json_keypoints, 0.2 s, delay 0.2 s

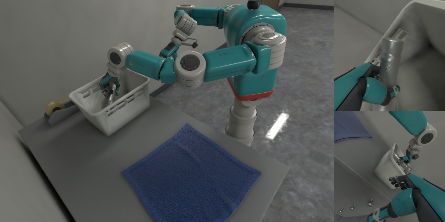R 315 -13 111, 12 8 -99, 84 53 14, 63, tips 10 -8 81, 14 69 82, 3 70 83, -8 70 80, -19 69 68. L 514 96 97, 0 11 -99, -92 38 4, 10, tips 10 -20 81, 14 -39 81, 4 -41 82, -8 -44 80, -18 -42 72. Camera 301 655 476, 5 -75 -65, -99 3 -11
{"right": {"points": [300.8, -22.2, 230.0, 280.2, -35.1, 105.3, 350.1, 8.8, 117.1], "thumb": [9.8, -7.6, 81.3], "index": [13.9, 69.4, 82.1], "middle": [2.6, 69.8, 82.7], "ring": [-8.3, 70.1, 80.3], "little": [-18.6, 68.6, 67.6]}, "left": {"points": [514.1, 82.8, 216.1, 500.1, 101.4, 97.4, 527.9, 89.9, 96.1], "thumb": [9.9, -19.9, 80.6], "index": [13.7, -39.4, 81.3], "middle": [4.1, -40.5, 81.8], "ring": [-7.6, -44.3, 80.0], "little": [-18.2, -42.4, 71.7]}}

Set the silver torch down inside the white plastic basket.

{"right": {"points": [300.6, -22.1, 230.0, 280.0, -35.1, 105.3, 350.0, 8.7, 117.1]}, "left": {"points": [517.8, 81.9, 157.4, 508.6, 98.5, 38.5, 527.1, 90.9, 37.7], "thumb": [12.0, -55.1, 57.5], "index": [12.8, -22.0, 72.5], "middle": [3.0, -28.5, 73.8], "ring": [-6.9, -34.7, 76.8], "little": [-15.7, -37.3, 70.6]}}
